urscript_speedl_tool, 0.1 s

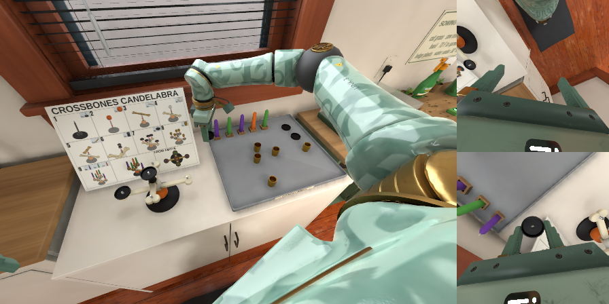R -77 415 468, -1 100 1, -15 1 -99, 44. L -348 290 -12, 0 100 0, -45 0 -89, 110. Base. Head -37 48. Camera 552, 0 74 67, 100 0 0

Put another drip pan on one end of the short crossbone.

speedl(in_tool([-0.179, 0.102, -0.043, -0.01, 0.00, -1.45]), a=5) # right
rq_move(164) # right
speedl(in_tool([0.000, 0.000, 0.000, 0.00, 0.00, 0.00]), a=5) # left
rq_move(0) # left
set_base([0.000, 0.000, 0.00])
set_head([0.00, 0.00])
